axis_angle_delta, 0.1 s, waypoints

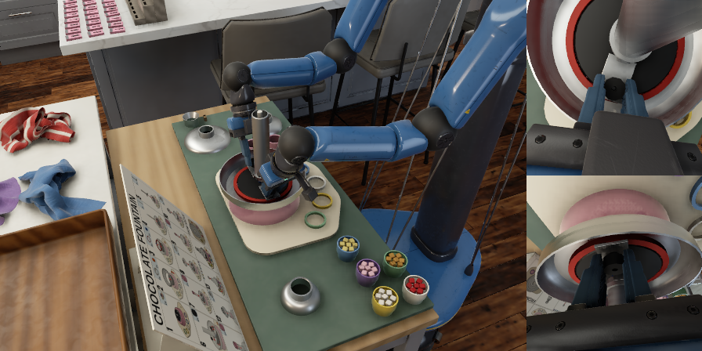R 562 -62 118, 0 46 -89, -100 0 0, 24. L 561 62 117, 8 -46 -89, -98 -18 0, 24. Base. Camera 846 814 835, -25 -72 -64, -93 36 -3

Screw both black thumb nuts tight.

right position: -0.4 0.1 0.0; rotation: 0.00 0.00 -1.00 48.6; gripper: 0.0
left position: 0.4 0.0 -0.2; rotation: 0.00 0.00 -1.00 48.2; gripper: 0.0
base: 0.0 0.0 0.0
